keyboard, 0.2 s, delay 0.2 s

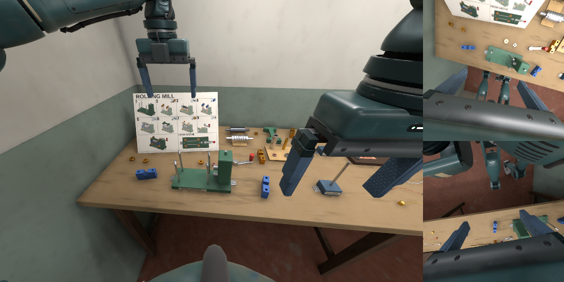R 165 164 119, 0 100 0, -100 0 2, 110. L -110 123 394, -1 100 0, 100 1 -2, 110. Base. Head 1 36. Camera 488, 0 59 81, 100 0 0

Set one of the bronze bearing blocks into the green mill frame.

B 28 -33 3.1
